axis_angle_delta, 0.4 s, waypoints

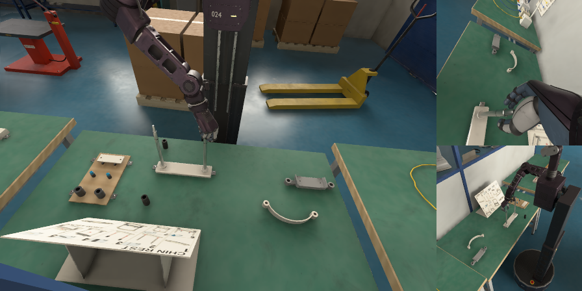R 429 -8 242, -12 -23 -97, 45 85 -26, 26, tips 12 20 104, 19 58 105, 6 59 106, -9 34 55, -18 33 50. Base. Camera 937 88 741, -68 -6 -73, -15 99 6

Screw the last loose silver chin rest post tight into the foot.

position: 0.0 0.0 -0.6; rotation: 0.62 -0.76 -0.17 0.1; gripper: 2.3; thumb: 0.0 0.3 0.0; index: 0.1 -0.3 0.0; middle: 0.0 -0.3 0.0; ring: 0.0 -0.1 0.0; little: 0.0 0.0 0.0
base: 0.0 0.0 0.0
